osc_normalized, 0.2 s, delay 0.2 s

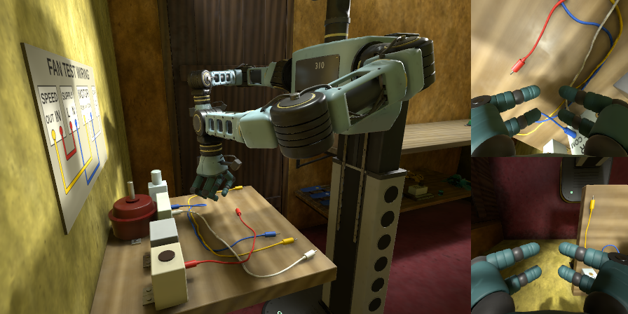R 360 -333 175, -7 0 -100, 0 100 0, 22, tips 19 -19 109, 19 19 109, -19 19 109, -19 -19 109. L 417 -12 63, -2 4 -100, 80 60 1, 22, tips 19 19 109, 19 -19 109, -19 -19 109, -19 19 109. Base. Camera 576 640 376, -31 -91 -27, -94 33 -2

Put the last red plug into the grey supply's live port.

[0.000, 0.000, 0.000, 0.000, 0.000, 0.000, 0.60, 0.000, 0.000, 0.000, 0.000, 0.000, 0.000, 0.000, 0.000, 0.000, 0.000, 0.000, 0.000, -0.135, 0.020, -0.092, 0.016, 0.003, -0.362, 0.61, 0.000, 0.000, 0.000, 0.000, 0.000, 0.000, 0.000, 0.000, 0.000, 0.000, 0.000, 0.000, 0.000, 0.000, 0.000]
